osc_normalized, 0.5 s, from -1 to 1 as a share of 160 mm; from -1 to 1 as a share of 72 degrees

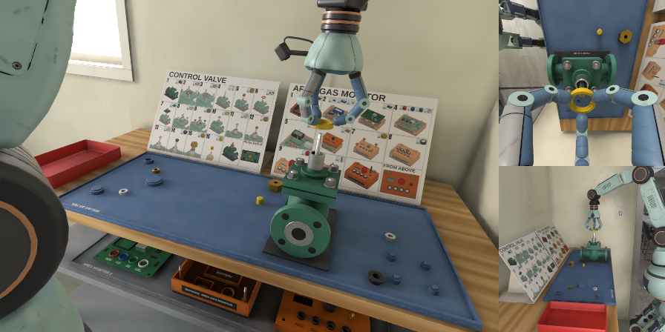R 410 -197 1110, 0 1 -100, 87 -50 0, 35, tips 0 -26 133, 23 12 133, -22 13 132. Base. Camera -106 -242 1238, 86 30 -41, 36 -93 6

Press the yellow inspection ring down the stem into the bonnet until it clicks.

[0.000, -0.007, -0.253, 0.000, 0.000, 0.000, 0.72, 0.000, 0.000, 0.000, 0.000, 0.000, 0.000, 0.000, 0.000, 0.000, 0.000, 0.000, 0.000]
